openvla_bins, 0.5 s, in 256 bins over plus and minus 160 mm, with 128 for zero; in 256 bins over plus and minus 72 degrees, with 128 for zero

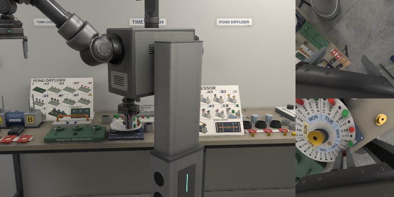R -103 151 1574, 0 97 23, 93 8 -35, 11. L -584 -179 1221, 0 97 23, -76 15 -63, 110. Base. Camera 587, 0 -97 -23

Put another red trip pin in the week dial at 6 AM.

128 128 128 128 128 128 60 128 128 128 128 128 128 255 128 128 128
